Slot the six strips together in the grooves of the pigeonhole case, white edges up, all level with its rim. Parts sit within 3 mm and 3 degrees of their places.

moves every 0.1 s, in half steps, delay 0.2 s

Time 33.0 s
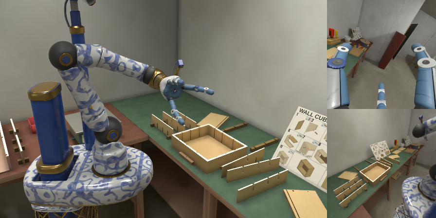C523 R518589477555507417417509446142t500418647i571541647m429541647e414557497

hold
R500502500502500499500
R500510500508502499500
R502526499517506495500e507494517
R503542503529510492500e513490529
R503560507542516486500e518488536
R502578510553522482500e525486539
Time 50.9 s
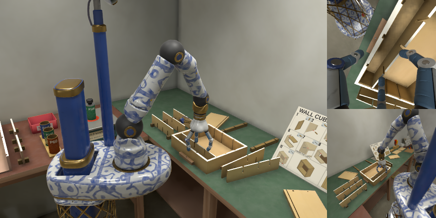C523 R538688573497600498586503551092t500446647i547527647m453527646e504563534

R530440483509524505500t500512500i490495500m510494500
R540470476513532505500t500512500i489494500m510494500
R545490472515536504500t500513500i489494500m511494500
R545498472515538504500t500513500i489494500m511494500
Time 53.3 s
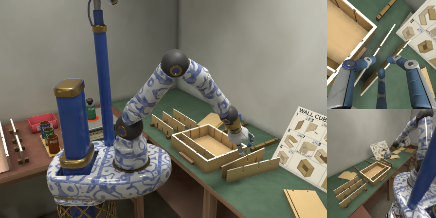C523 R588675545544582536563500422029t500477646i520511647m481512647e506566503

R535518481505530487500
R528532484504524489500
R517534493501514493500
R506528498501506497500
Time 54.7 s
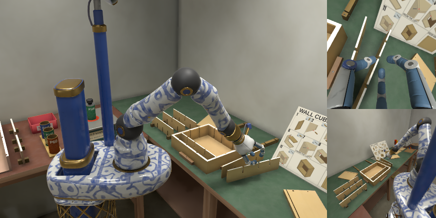C523 R599683539563573524536500407030t500477646i520511647m481512647e515578490

R499550498t500502500i497499500m502498500
R500544500t500508500i493496500m507496500
R500532500t500503500i497499499m503498499
R498516501t500509496i487493494m513493494
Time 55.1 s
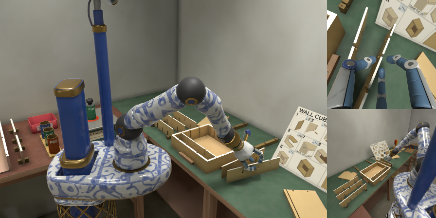C523 R599692539563573524536500407029t500478646i519511647m481511647e520586486

Rt500503500i497498500m503498500
hold
Rt500495502i501500503m499500503
Ri497499501m502498501
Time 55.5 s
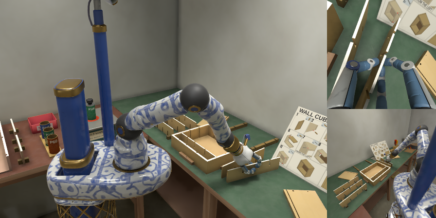C523 R599697539563573524536500407009t500486645i510506644m490506644e522590484

Ri496498500m504498500
Ri495497500m505497500
Ri495497500m505497500
Ri495497500m505497500
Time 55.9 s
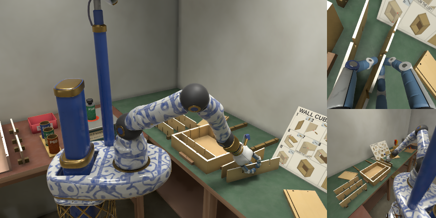C523 R599697539563573524536500407012t500481647i510506647m490505647e522590484

Rt500507498i491495495m509495495
Rt500517492i480489485m520489485
Rt500501500i497499499m503499499
R500500500t500507497i486493492m514494492
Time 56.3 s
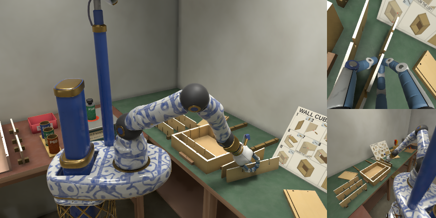C523 R599697539563573524536500407005t500482646i506502647m494502647e522590484

Rt500516491i476488482m524488482
Rt500522486i470484473m531484473
hold
Rt500521488
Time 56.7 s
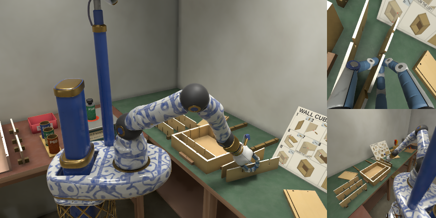C523 R599697539563573524536500407002t500484646i505501647m495501647e522590484

hold
hold
R500480500
R500458500
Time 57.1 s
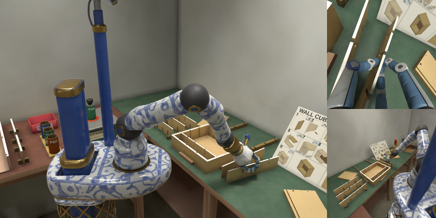C523 R599697539563573524536500407000t500486645i505501646m495501646e522590484

R498430501
R498410501500498500500
R494398511500490500500
R488404523500480500500
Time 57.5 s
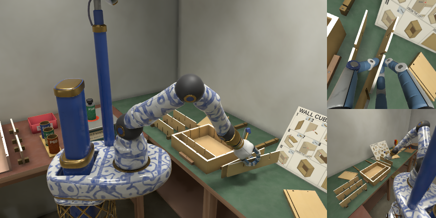C523 R599686539563573524536500407000t500485645i505501646m495501646e518583488

R482434534499470498500
R478468540499464498500
R479490544500462500500
R478498544500460500500
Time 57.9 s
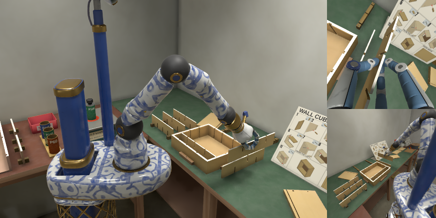C523 R596669544559573534551499414000t500485645i505501646m495501646e506569496

R476500545500460500500
R476500545500460500500
R478500546500460500500
R478500546500460500500
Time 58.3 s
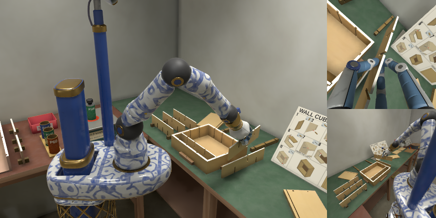C523 R590669554547573549573498432000t500485645i505501646m495501646e507570492

R476500545500462500500
R476498545500462500500
R476498545500460500500
R478500546500460500500
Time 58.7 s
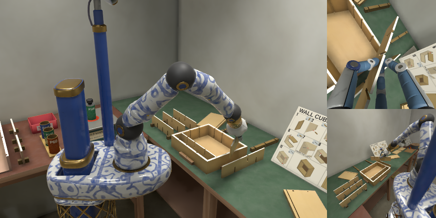C523 R585669565531574560590498456000t500485645i505501646m495501646e510573492

R478500546501462502500
R478500546501460502500
R478500546502460499500
R477498547502462499500
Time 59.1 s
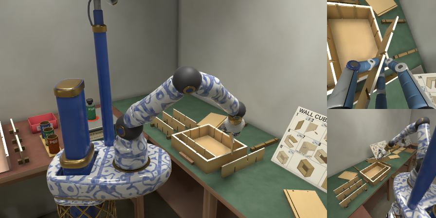C523 R580669575512574566599498484000t500485645i505501646m495501646e516577493

R477498547500462500500
R477500547500460500500
R478500546500460500500
R478498546502462499500
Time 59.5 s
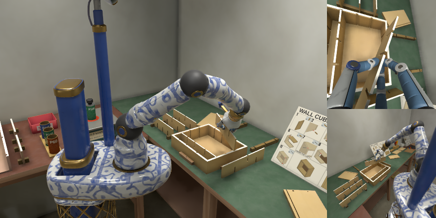C523 R574669585493574567599498513000t500485645i505501646m495501646e522582498

R477500547502464499500
R479502544500466500500
R484514535500472500500
R489526524500482500500
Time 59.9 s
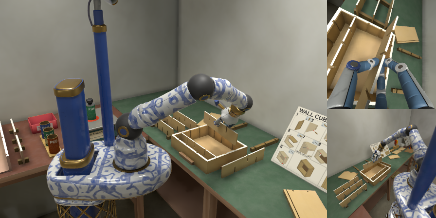C523 R569669595475573563592498540000t500485645i505501646m495501646e529588505

R494528511500492500500
R497524503
R500514500
R502506499
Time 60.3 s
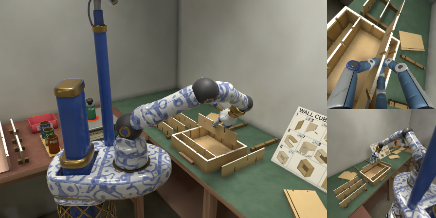C523 R567674599467573560586498550000t500486645i505501646m495501646e534593510

hold
R500500500
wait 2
R499502498501502497500
R499508498502504495500
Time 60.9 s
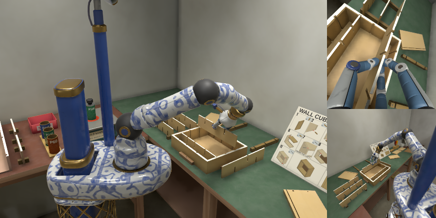C523 R567676599467573560587498550000t500486645i505501646m495501646e535594510

R497510499502504495500
R498510501
R500512500
R500514500
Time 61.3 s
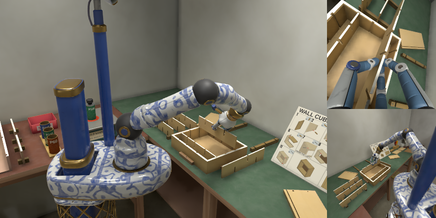C523 R567677599471573561588495548000t500486645i505501646m495501646e534594509

R500514500
R500512500
R499510498
R500508500
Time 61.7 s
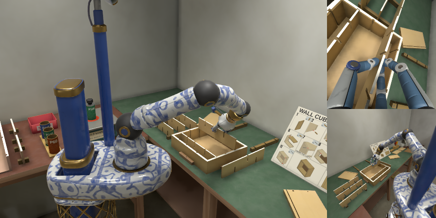C523 R567680599471573561588494548000t500486645i505501646m495501646e535595509

R500506500
hold
hold
hold
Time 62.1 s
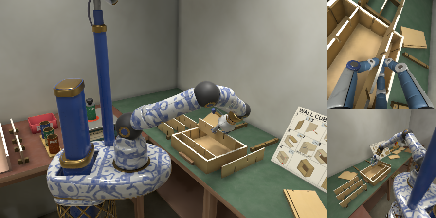C523 R567682599471573561588494548000t500486645i505501646m495501646e535596509

R500502500t500511495i484491489m517491489
Rt500499500i499500500m501500500
R498498501495500498500i501500500m499500500
R494492502487500495500t500501499i499500499m501500499
R493482503479500492500t500501499i499499499m501499499
R491476504472500490500t500499500i500500499m500500499
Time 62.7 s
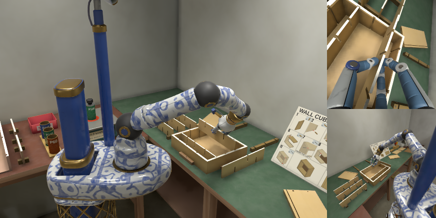C523 R567682599472574560588495548005t500483645i507502647m493502648e535596510

R490472502467498488500t500492500i507504499m493504499
R488470503464498487500t500483501i515509499m482511498
R488470503464498487500t500481501i522513499m475514497
R488472503463496485500t500481501i520513500m473516497
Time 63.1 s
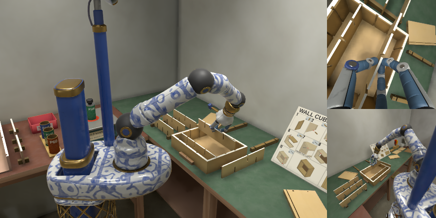C523 R565678599477586545587498549009t500481645i508504647m491504647e530585520

R488474503463496485500t500483500i518511500m482511500
R486476504463496485500t500483501i516509501m488508502
R477488503466498486500t500483500i516509500m489506502
R470500502470498487500t500489500
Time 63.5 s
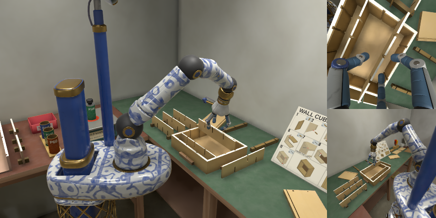C523 R563672599486597520586502551065t500457646i531518646m464521644e521576533

R474510500480498489500t500496500i506504500
R485516500488498492500t500501500
R493522499t500504500
R497524499t500504500
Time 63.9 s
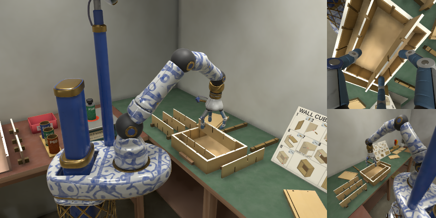C523 R558672599495600500586504552094t500441647i546526646m454526647e515573542

R500526500
R500532500
R500536500
R500540500
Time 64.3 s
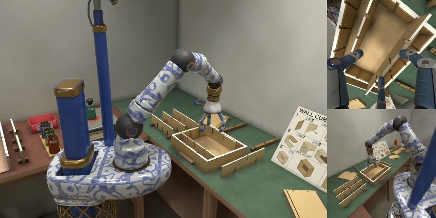C523 R558676598497600498585504552093t500445647i547527647m454527646e516574544

R499538498i500499500
R497536499
R497530499
R500522500
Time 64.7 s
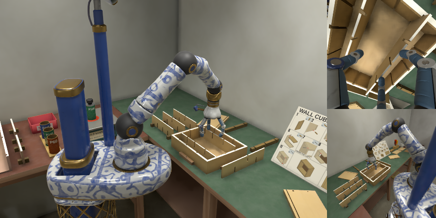C523 R558684598497600498585504552093t500446647i547527647m453527646e518577546

R500516500m501500501
R500512500
hold
hold
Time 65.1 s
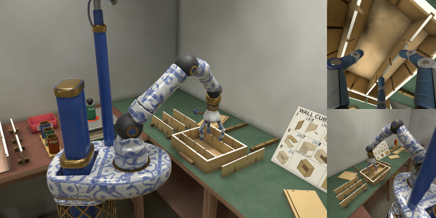C523 R558688598497600498585503552092t500446647i546527646m453527646e520578547

R499512498
R499514498
Ri500500501
hold
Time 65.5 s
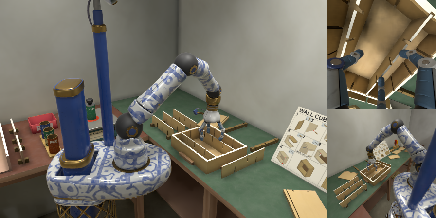C523 R558688598498600498585502552092t500446647i547527646m453527646e519578547

hold
R500498500
R498476501t500502500i497499501m503499501
R491446510t500508500i492496500m507496500
R482424523t500511500i490494500m509494500
R467438549500500500500t500511500i490494500m510494500
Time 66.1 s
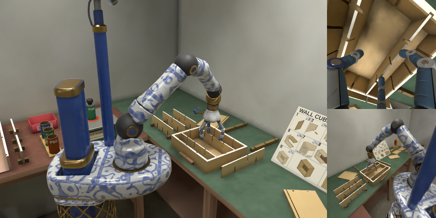C523 R558686598497600498585503552091t500446647i546527647m454527647e519577546

R451464573t500512500i490494500m510494500e482496529
R443484585t500512500i489494500m511494500e487506540
R439496587502500499500t500513500i489494500m511493500e487512547
R437502588t500513500i489494500m512493500
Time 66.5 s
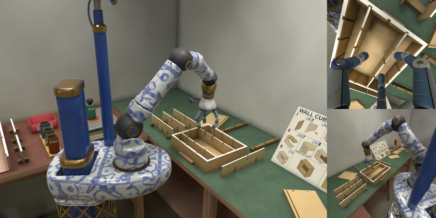C523 R551674608497600498585503552065t500460647i535520647m465520647e513574549

R438502590501498497500t500504499i495497498m506497498
R438502590t500512496i485491494m515491494
R438502590t500503500i497498500m503499500
R437502588504500498500t500508498i492495497m509495497
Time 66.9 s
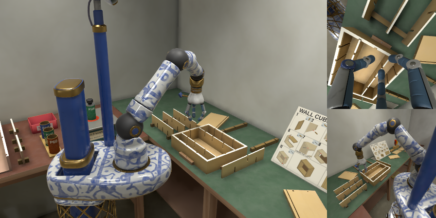C523 R538674627498600498585502552036t500474647i523513647m477513647e510577560

R438502590t500498502i504502503m496502503
R438502590i503502502m496502502
R442506583502500499500
R453518568
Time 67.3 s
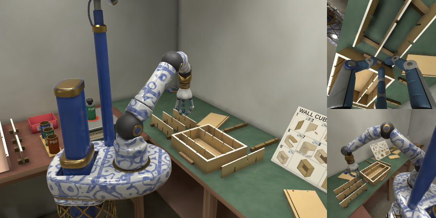C523 R524674646500600499585501553020t500481645i516509644m485509645e505583573

R465532550t500499500
R481534528
R493526509502498499500
R500516500
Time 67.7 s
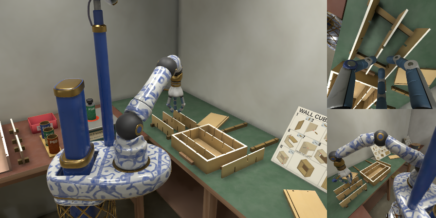C523 R514678661500600499585501553029t500478647i519511647m480511647e500592585

R502506499502500499500
R502502499
hold
hold
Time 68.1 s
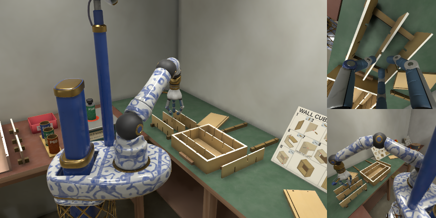C523 R513682663500600500585500553029t500477647i519511647m480511647e500594586

hold
R501516493500502500500
R502534488500504500500
R502544490
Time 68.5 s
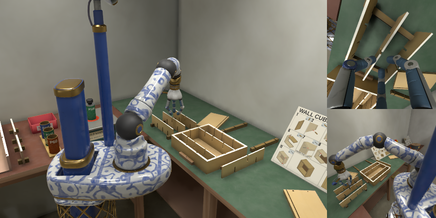C523 R513682662500600500585500553029t500477647i519511647m480511647e500594586

R501546493t500503500i498499500m503498500
R499540498t500509500i496498500m505497500
R500532500t500505500i496497500
R500516500t500505500i496497500m505497500
